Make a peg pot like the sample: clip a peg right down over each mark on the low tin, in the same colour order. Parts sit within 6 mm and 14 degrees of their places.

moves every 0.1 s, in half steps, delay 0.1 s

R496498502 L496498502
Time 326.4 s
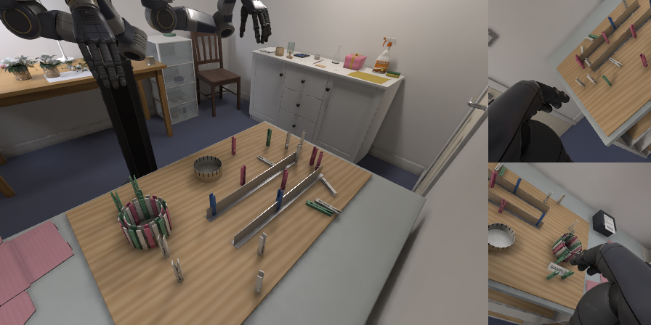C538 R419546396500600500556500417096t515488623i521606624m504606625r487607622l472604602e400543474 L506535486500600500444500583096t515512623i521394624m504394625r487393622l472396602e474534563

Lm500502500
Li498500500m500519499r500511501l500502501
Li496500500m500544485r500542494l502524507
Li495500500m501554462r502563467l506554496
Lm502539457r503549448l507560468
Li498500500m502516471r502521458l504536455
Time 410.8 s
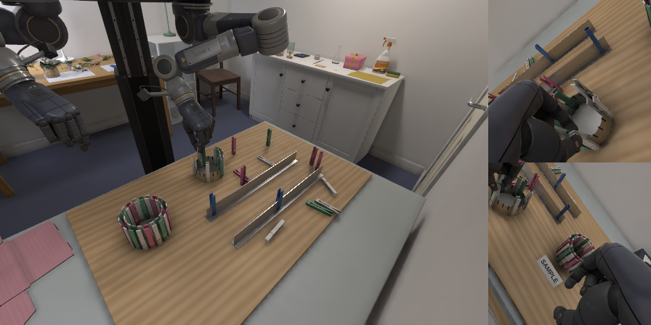C538 R407573356500600500595500468014t515527625i515568625m506544574r490540566l479539559e305517377 L469597391505600497425505566000t516462623i516445625m507455562r490457556l478458550e518522424

Lt500502500i500499499
Lt500502500i500499499
Lt500502499i499498499
L499496503t500507500i499492500m500501505r499501502l501502502
L499482503t500507501m500501504r499501506l501502505
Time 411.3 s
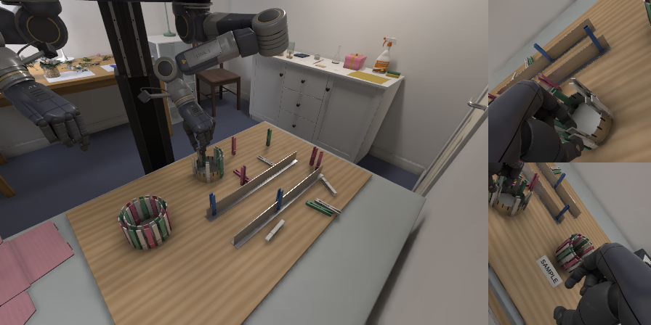C538 R407573356500600500595500468014t515527625i515568625m506544574r490540566l479539559e305517377 L469598391504600497425505566004t515467624i516441625m507455562r491458557l478458550e518523424

L502466504m499501507l500501504
L514456512i500498501l500501506
L528456521500502500500m500500503r500500502e527460547
L546468531501502502500m500500502r500500502l501501503e541458576
L563480541501502502500m500500502r500500502e546464604
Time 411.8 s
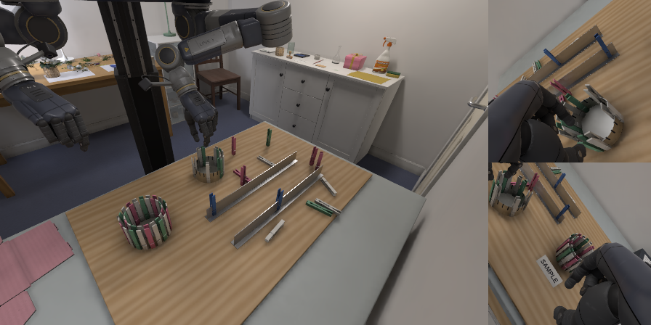C538 R407573356500600500595500468014t515527625i515568625m506544574r490540566l479539559e305517377 L472590393504600497426505567014t515474625i515433626m506457570r490459563l478461558e521517430

L574490547501502502500m500500502r500500502l500500501
L578494552501504502500m500500502l500500501e536494652
L579496553501504502500m500500502e525502672
L581498553501502502500m500499502e503510677
L581498553501502502500e477496671
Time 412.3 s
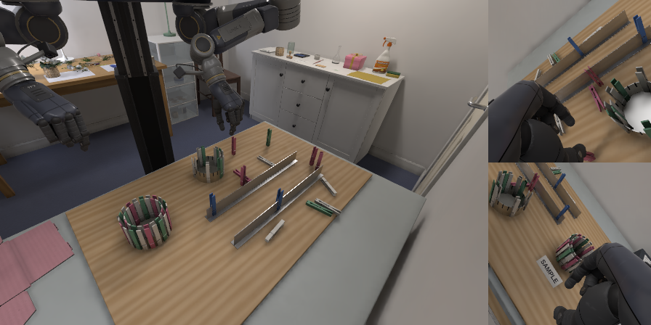C538 R407573356500600500595500468014t515527625i515568625m506544574r490540566l479539559e305517377 L494587406502600499428503569014t515474625i515433626m506457573r490459565l479461560e531512477

L580496551e456476653
L580496551500502500500e443468633
L578496552501504502500e434480617
L575496549e437500598
L569496545500502500500e445516575
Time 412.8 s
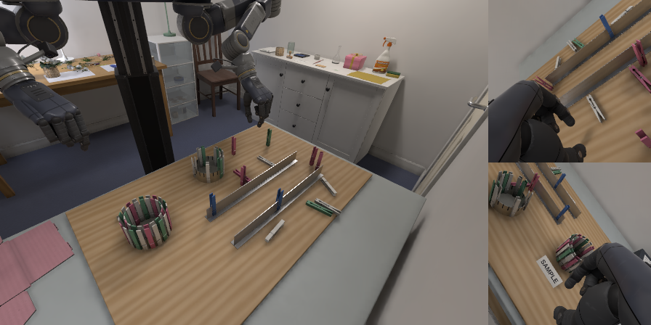C538 R407573356500600500595500468014t515527625i515568625m506544574r490540566l479539559e305517377 L514586419500600499430501571014t515474625i515433626m506456574r490459565l479461560e520507508

L552498535e461512547
L534500523500502500500e476510530
R498500501 L518500512e488510514
L504498505e497506503
hold
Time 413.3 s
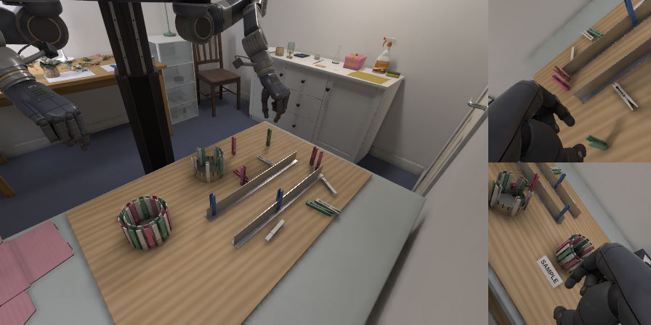C538 R407573356500600500595500468014t515527625i515568625m506544574r490540566l479539559e305517377 L526586426500600499431500572014t515474625i515433626m506456574r490459565l479461560e510509521

hold
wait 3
L496500502
hold
hold
hold
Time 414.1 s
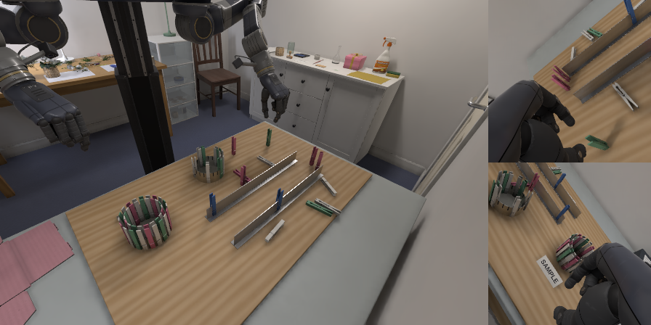C538 R407573356500600500595500468014t515527625i515568625m506544574r490540566l479539559e305517377 L526586426500600500431500572014t515474625i515433626m506456574r490459565l479461560e510510521

L498518501502498499500
L500538500502494499500
L500544500
L499542503t500495500i500505500
L497532503t500494500i500506500
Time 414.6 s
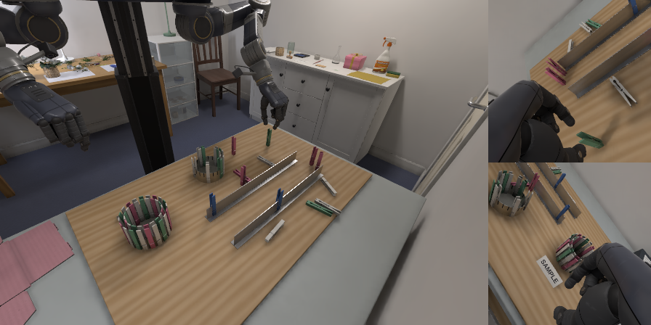C538 R407573356500600500595500468014t515527625i515568625m506544574r490540566l479539559e305517377 L526595426500600500429500570013t515473625i515434626m506456574r490459565l479461560e513519520

L498520501i500506500
L498508501500500500500t500495500i501506500
Lt500495500i501506500
Lt500495500i501506500
Lt500497498i500505498
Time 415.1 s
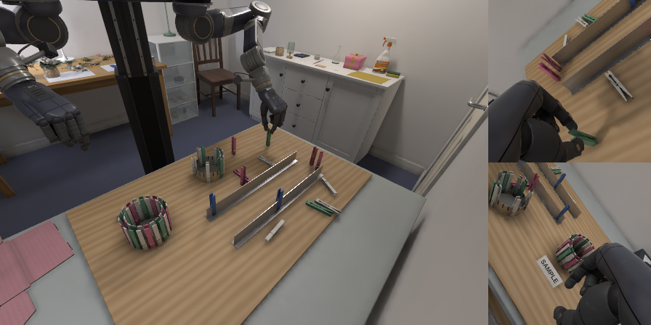C538 R407573356500600500595500468014t515527625i515568625m506544574r490540566l479539559e305517377 L526598426500600500429500570003t515466625i516442626m506456574r490459565l479461560e513522520

Lt501490496i502511495m500500498r500500498l500499498
L501498502t502483494i503517493m500500497r500500497l501500497
L501486502t502481493i503517493m500500497r500500497l501499497
L498470501m500500497r500500497l501499497e499466498
L498452501500504500500m500500497r500500497
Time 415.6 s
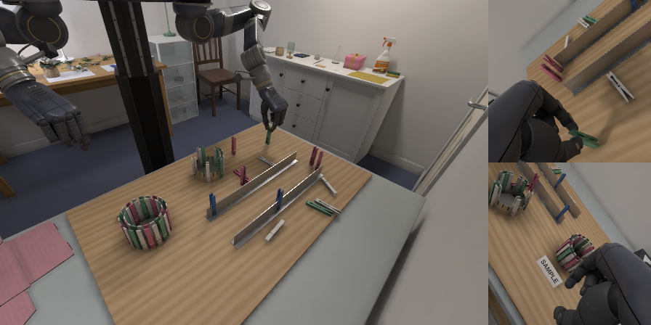C538 R407573356500600500595500468014t515527625i515568625m506544574r490540566l479539559e305517377 L526596426500600501429500570000t515464623i517444625m506456571r490459562l479460557e513521520

L496438500500510500500t502485495m500500497l500500498
L485432489498518501500i503517493m500500497r500499497l500500498e482454503
L474436474497524499500e493486503
L459450459497528499500i501517493m500500497r500499497l500499498e513494484
L444466445498530501500
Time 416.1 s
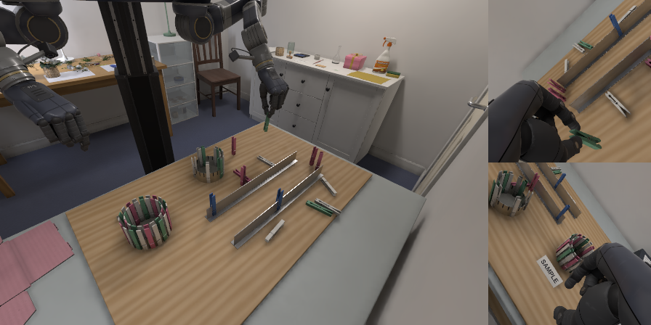C538 R407573356500600500595500468014t515527625i515568625m506544574r490540566l479539559e305517377 L521579421501600499443501582000t514463623i519445625m506456566r490458558l478459553e511509519

L434484432500532500500t504485495m500500497r500499498l500499498
L428496426499532498500e563520423
L428500426497530499500
L428498426496530500500
L426498427496530502500
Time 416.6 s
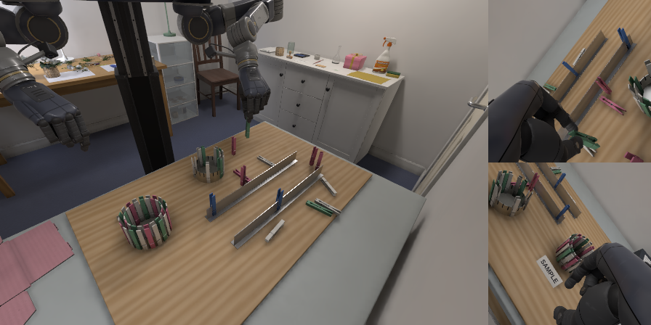C538 R407573356500600500595500468014t515527625i515568625m506544574r490540566l479539559e305517377 L502577400501600498469502595000t516464624i516445625m507456564r490458556l478458551e526512498

L426498427498532501500e535506392
L428500426497530499500e525502390
L428500428497530499500e515506392
L433498433498528501500e509512403
L439498439496526502500e501508415
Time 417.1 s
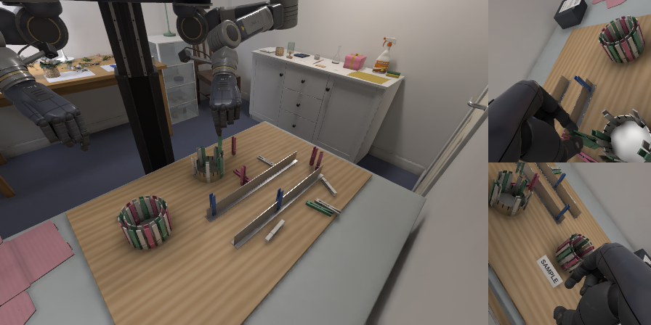C538 R407573356500600500595500468014t515527625i515568625m506544574r490540566l479539559e305517377 L484577382500600497495503600000t516464624i516445625m507456564r490458556l478458551e532513473

L453500455496520502500
L469498472498514501500
L484498487
hold
hold
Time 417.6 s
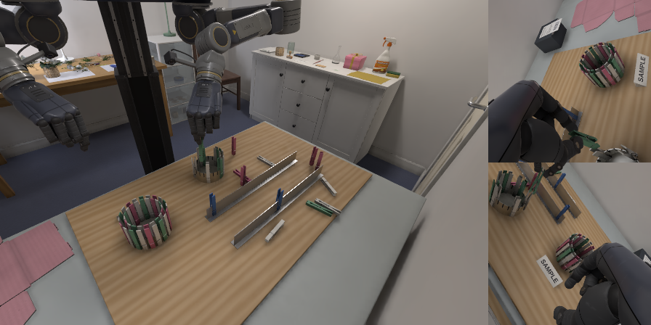C538 R407573356500600500595500468014t515527625i515568625m506544574r490540566l479539559e305517377 L474577372499600496509505599000t516464624i516445625m507456564r490458556l478458551e531515458

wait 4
L501498502
hold
hold
hold
L496500502501516497500
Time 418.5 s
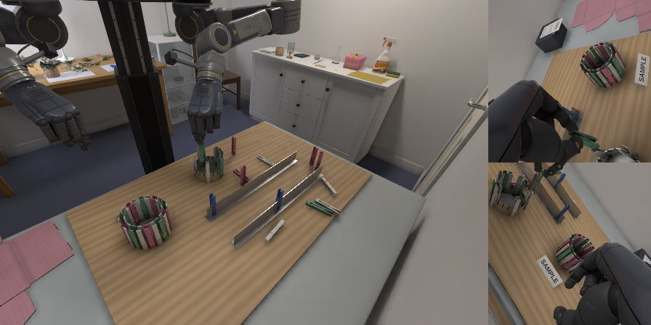C538 R407573356500600500595500468014t515527625i515568625m506544574r490540566l479539559e305517377 L474577372499600495509505599000t516464624i516445625m507456564r490458556l478458551e532515458

L493504503503530497500
L495516504503522497500
L497530503
L499538503
L499542503e502522495
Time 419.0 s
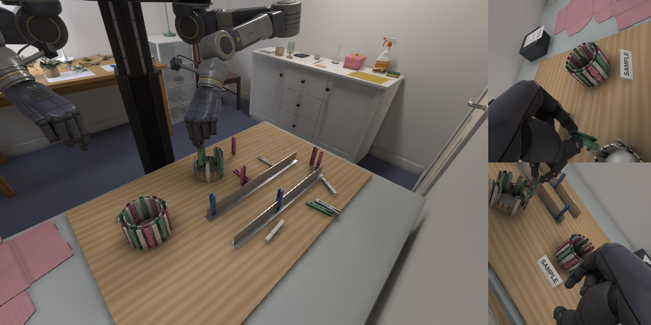C538 R407573356500600500595500468014t515527625i515568625m506544574r490540566l479539559e305517377 L474583373501600497523503597000t516464624i516445625m507456563r490458556l478458551e532519457

L501544502500496500500
L503544501500494500500
L501544502500492500500
L501540502500492500500
L501530502
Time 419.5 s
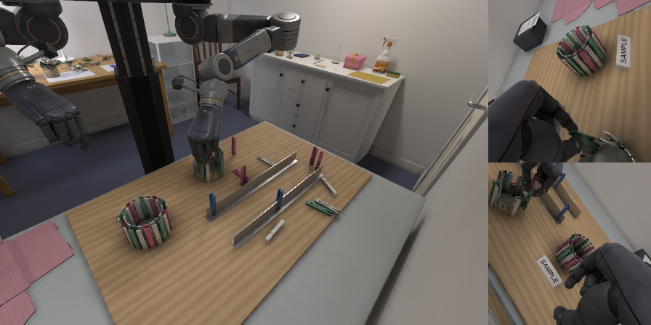C538 R407573356500600500595500468014t515527625i515568625m506544574r490540566l479539559e305517377 L474594373501600498519502598000t516464624i516445625m507456563r490458556l478458551e532525456

L501520502498498501500t501487496i502511496m500499499
L501510502498498501500t501496499i501504499m500499500
Lt500501500i500499500m500501500
L502504504t501502500i500499500m500501500
Lt500502499i499498499
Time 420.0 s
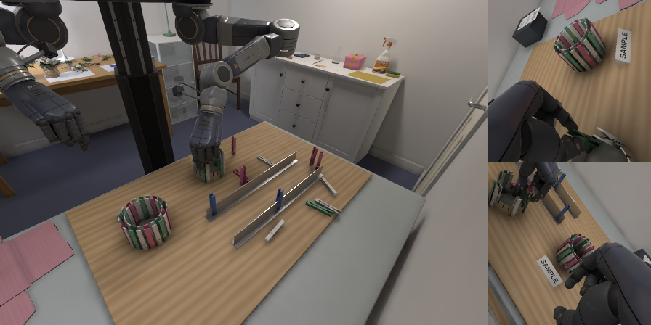C538 R407573356500600500595500468014t515527625i515568625m506544574r490540566l479539559e305517377 L474598373500600497517503599003t516467624i516442626m507456563r490458556l478458551e532530456

Lt500503499i499497499
L501496502t499508500i499490499m500499504r500500503l500501501
L499482503t499506501i499491501m500501504r500501504l501502505e501478497
L501466502m500501508r500502507l500501504e501466497
Re501502497 L512458502500506500500i500499500r500501504l500501503e501458508
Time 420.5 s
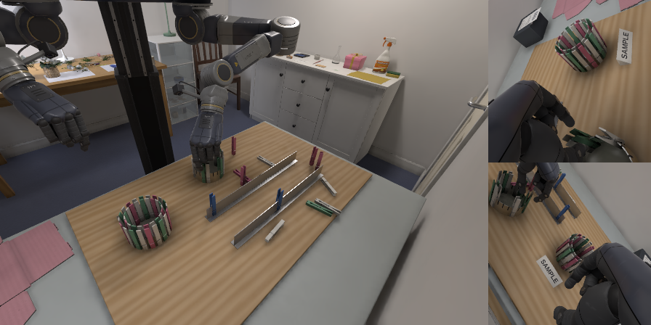C538 R407573356500600500595500468014t515527625i515568625m506544574r490540566l479539559e305517377 L474595373500600497517503599014t515474624i515433625m507457567r490458559l478460554e532529456

L527456502502514499500m499500505r500500503l500500502e503450523
L546466500502522499500r500500502e503456532
L560478498502528499500m500499502l501500502e502480536
L566486498502532499500r500500502
L565492499503534501500r500500502l500500502
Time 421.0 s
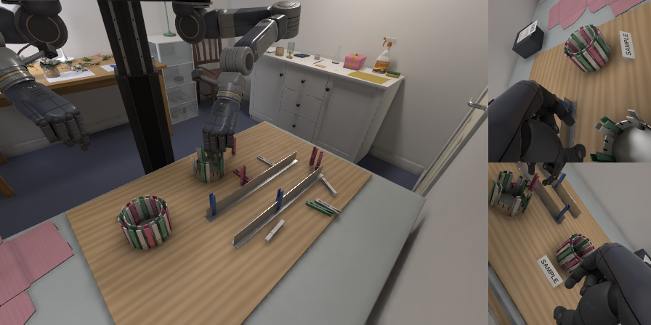C538 R407573356500600500595500468014t515527625i515568625m506544574r490540566l479539559e305518377 L488587372501600499538501593015t515474624i515433625m506457574r490459565l479461558e533519464

L563496499503532501500
L558498499502532499500
L548496499500528500500
L533496501500520500500
L518498501l501501501
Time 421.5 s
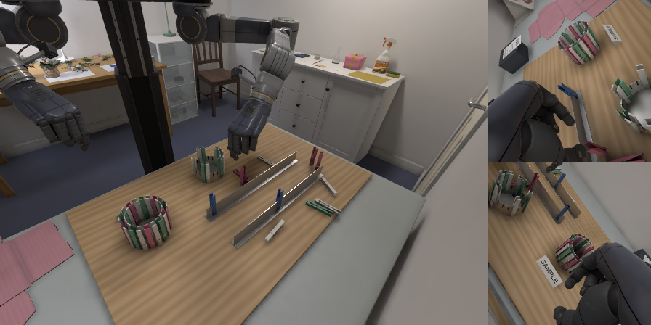C538 R407573356500600500595500468014t515527625i515568625m506544574r490540566l479539559e305517377 L502586371500600500560500580015t515474624i515433625m507456574r490459566l478460559e533530467

hold
hold
hold
L499520503499498498500e500502500
L499538503499494498500e499510498
L499546503e498518496
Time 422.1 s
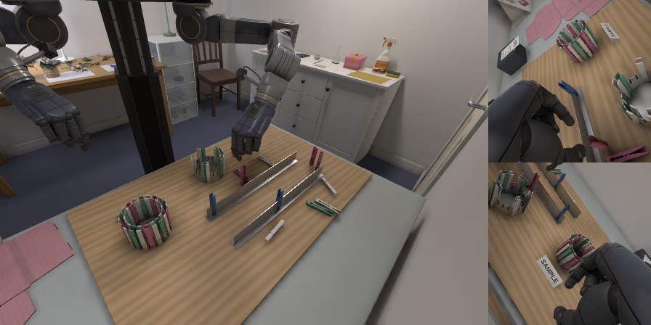C538 R407573356500600500595500468014t515527625i515568625m506544574r490540566l479539559e305518377 L503589371501600500560500580015t515474624i515433625m507456574r490459566l479461560e533531467

L499544503t500495500i500503500
L499532503500500500500
L501520502t500495500i500503500
L501508502t500495500i500504500
L498502501t500495500
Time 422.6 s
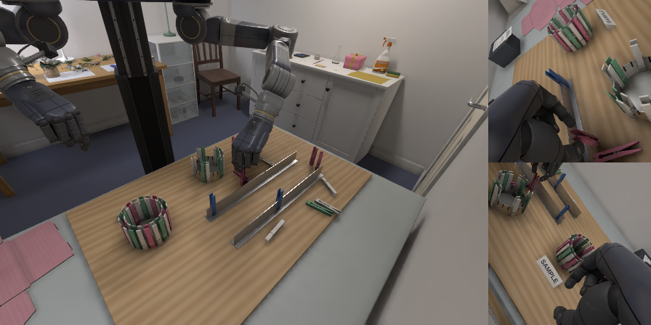C538 R407573356500600500595500468014t515527625i515568625m506544574r490540566l479539559e305517377 L503598371501600500559500581009t515469624i515435625m507456574r490459566l479461560e533535466

Lt500495500i500504500
Lt500495500i500504500
L499498503t500495500i500504500
L499496503t501494498i501505498r500500499l500500499
L499486503t501488495i502512496m500500497r500500497l500500498
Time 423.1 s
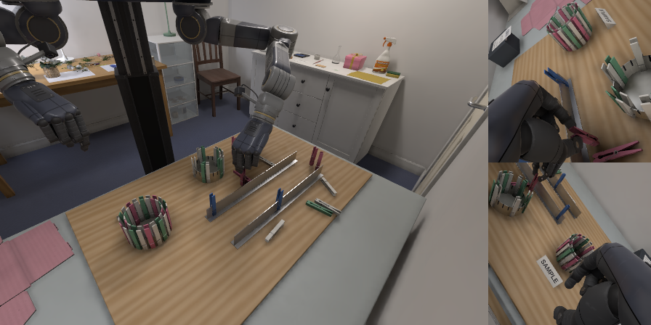C538 R407573356500600500595500468014t515527625i515568625m506544574r490540566l479539559e305517377 L503598371501600500559500581001t515464625i515439626m507456574r490459566l479461560e533535466

L499470503t502482492i503517493l501500497
L499450503t502483493m500500497r500500497e503474501
L494438502498502501500i503517494m500500497r500500497l501500497e503468501
L476432504498506501500m500500497e502468499
L453436507499506503500m500500497r499500497l500500498e503468497
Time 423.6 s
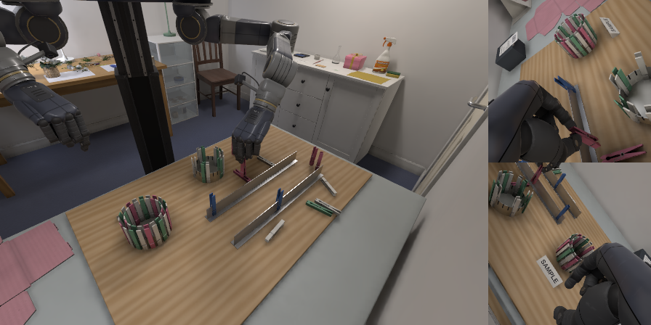C538 R407573356500600500595500468014t515527625i515568625m506544574r490540566l479539559e305517377 L503588371500600499559500581000t515461623i516441625m507456570r491459562l480461556e533530467

L427452512499506503500m500500497l500500498e500470489
L406466514496506502500m500500497r500500497l500500498e498472486
L397482513496506502500e498474479
Re504494498 L400496514497506503500m500500497r500499498l500499498e496482469
L419500513499506503500e496486469
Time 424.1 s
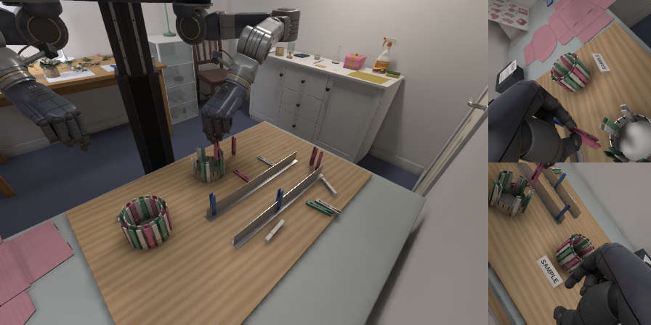C538 R407573356500600500595500468014t515527625i515568625m506544574r490540566l479539559e305518377 L482577374499600497564503577000t515461623i516442625m507456566r490460558l479461553e533521464

L443500509499504503500e495488474
L470500506m500499499r500499499l500499499e498498486
hold
hold
Lr499499499l500499500
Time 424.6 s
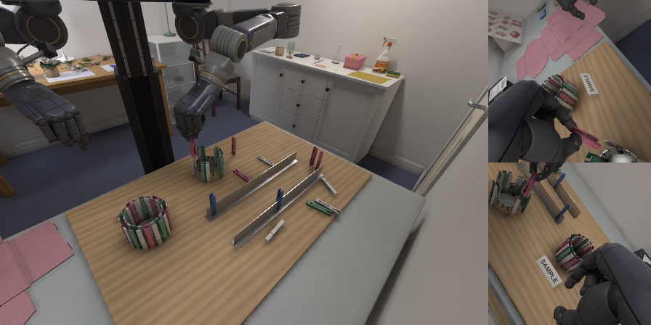C538 R407573356500600500595500468014t515527625i515568625m506544574r490540566l479539559e305516377 L468577376497600497566504575000t516461623i516442625m507455563r490458557l478459551e532519459

L501500502498500501500
L505504502495500504500
L508510503492502506500
L505530502
L503550501
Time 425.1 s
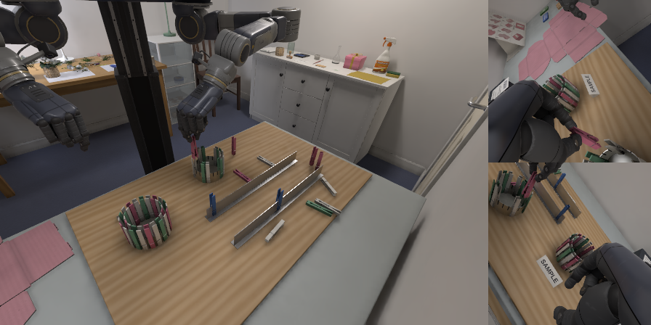C538 R407573356500600500595500468014t515527625i515568625m506544574r490540566l479539559e305517377 L470579376494600493566509574000t516461623i516442625m507455563r489457556l478459551e533524462

L499558503498502501500e498532496
L497554503498504501500e499530498
L499548503500506500500e497530493
L499542503500506500500
L499532503499504498500
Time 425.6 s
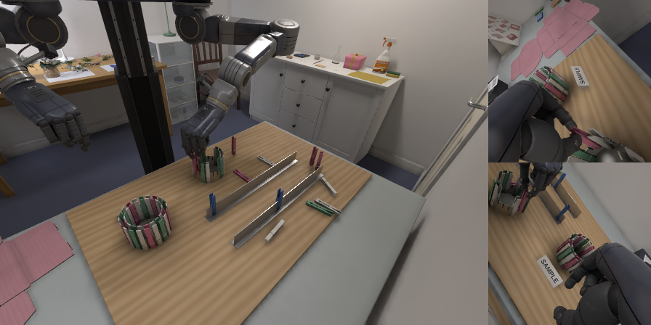C538 R407573356500600500595500468014t515527625i515568625m506544574r490540566l479539559e305516377 L469593376493600493568510572000t516461623i516442625m507455563r489457556l478459551e533531462

L499522503t501489496i502512495
L499510503500502500500t500496499i500504499
L499504503t500501500i500499500
Lt500501500i500499500
R502500504 Lt500502500i500498500
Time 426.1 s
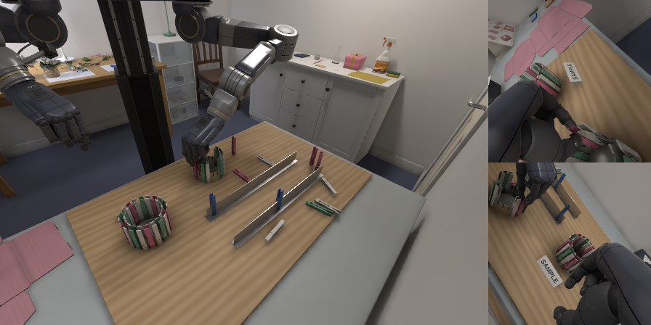C538 R407573356500600500595500468014t515527625i515568625m506544574r490540566l479539559e305516377 L469598376494600493570510570000t515463624i516440625m507455563r489457556l478459551e532535461

R514502512500502500500 Lt500503500i500497500
R531504522500504500500 L499496503t500508500i499495500m500502503r500500503l501501504
R554506536500508500500 L499482503i499497500m500501503r500501504l500501503
R572510548500510500500 L503468503m499501507r500502507l501502506
R584510555500512500500 L517458504500498500500r500501504l500500503
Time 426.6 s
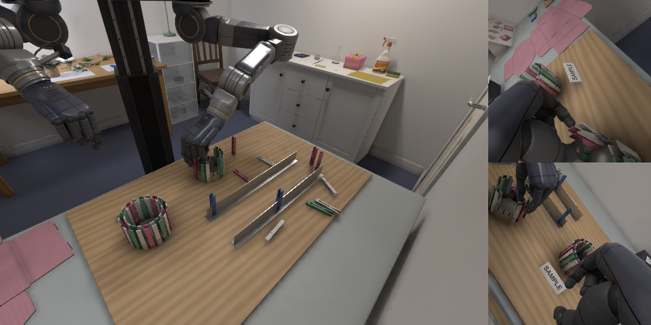C538 R414574360500600500594500465014t515527625i515568625m506544574r490540566l479539559e311514371 L469597376494600493570510570010t515470624i515435625m507456565r490458559l478459554e532534461

R590512559500514500500e623492426 L534456507500494500500m500500503r500499503l500500503e504474524
R593512561500514500500e639498434 L557466513502492499500m500500502r500500502l500500502e503480538
R593512561500514500500e647506446 L576478516501490497500m500500502e502494547
R593512561499514498500e654514463 L590488518501488497500m500500502e501504554
R594512562499514498500e654516480 L597496520502486499500m500500502r500500501l501500501e498508546
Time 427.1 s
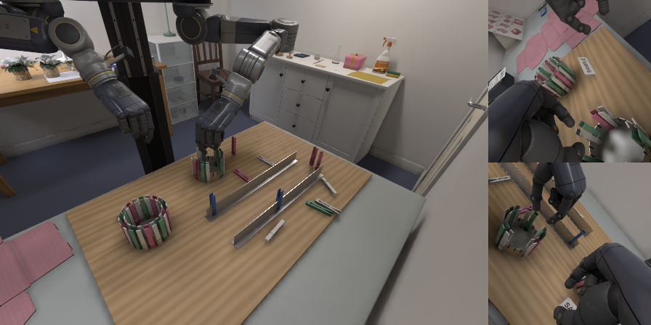C538 R439578375499600500589501454014t515527625i515568625m506544574r490540566l479539559e345513352 L482587378495600493566509575011t515472624i515434625m506457571r490459564l478460559e533530470

R592514563500514500500e652516499 L599498519504486498500m500500502e495506539
R591514561500514500500e643516515 L598498517504486498500m500500502r500501501e494506537
R591512561499514498500e634516528 L598498517503486497500e495504528
R589512560499514498500e626516540 L598496517503486497500e497502523
R589512560500514500500e615518551 L597496518501486497500m500499501e495500515
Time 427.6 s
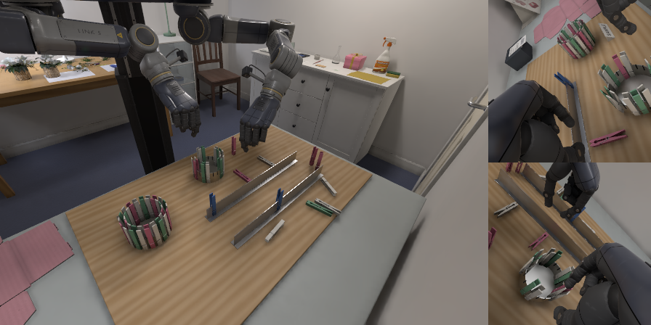C538 R465582391500600500581500442014t515527625i515568625m506544574r490540566l479539559e386517353 L510587383497600495556506583011t515472624i515434625m507457574r490460566l479460559e532531482

R589512560500512500500e605516558 L597498518502486499500
R583512558501512497500e591516561 L598496517504486498500
R574510551501512497500e575514559 L598496517504486498500
R555508538499508498500 L596496516503486497500
R537504526499504498500 L594496517503486497500
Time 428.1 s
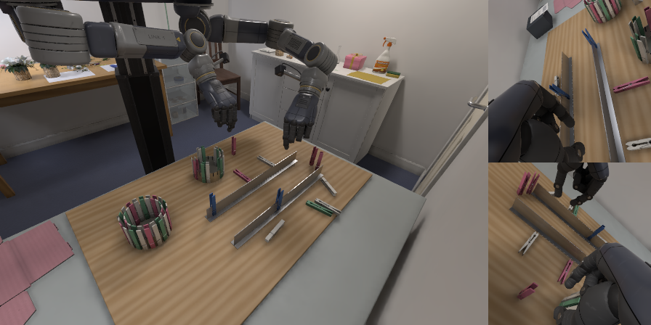C538 R489585407500600500574501432014t515527625i515568625m506544574r490540566l479539559e414521369 L538586387498600497544503590011t515472624i515434625m507456574r490460566l479460559e531531485

R516502513499502498500 L589496515503486497500
L580498514504488498500e503496477
L559498512502490499500e504494479
L541496509501494497500e505494481
R496498502500500500500 L519496505e502498488
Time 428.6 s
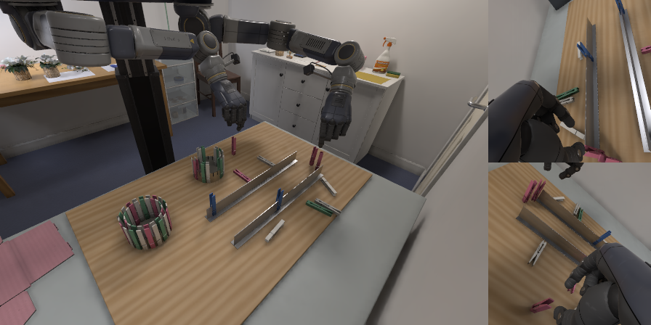C538 R494586410500600500572500431014t515527625i515568625m506544574r490540566l479539559e419523374 L562586391499600499532501595011t515472624i515434625m507456574r490460566l479460559e532531479

hold
hold
hold
R498498501
hold
hold
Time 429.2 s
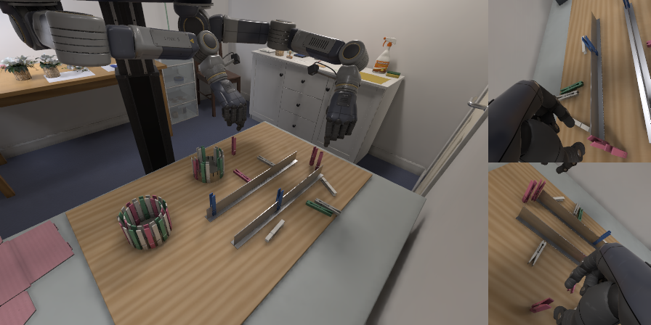C538 R495586410500600500572500431014t515527625i515568625m506544574r490540566l479539559e419523374 L564586392500600500532500595011t515472624i515434625m507456574r490460566l479460559e532531479

L496496500
hold
L496498500
hold
L496498502
R496510502
R496528500500502500500
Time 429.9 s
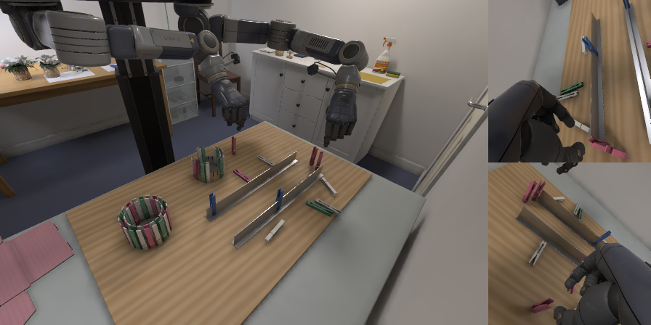C538 R495586410500600500572500431014t515527625i515568625m506544574r490540566l479539559e419523374 L564586392500600500532500595011t515472624i515434625m507456574r490460566l479460559e532531479

R497540499
R498544501500502500500
R496538502t500506500i500495500e504514505
R496526502
R498512501t500506500i500495500
